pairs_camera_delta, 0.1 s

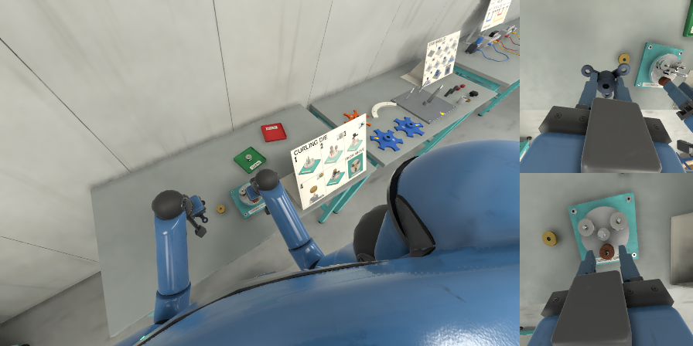R -20 87 811, -18 28 94, 85 -43 29, 44. L -228 143 697, -1 28 96, 86 -48 15, 32. Base. Camera 820, 0 -56 -83

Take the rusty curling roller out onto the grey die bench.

R: position x=+0 y=+12 z=+18 rotation rx=+0.1 ry=+0.0 rz=+0.0 | L: position x=+0 y=+0 z=-1 rotation rx=+0.1 ry=+0.0 rz=+0.0 grip=-32 | base forward=+0 left=+0 turn_left=+0.0
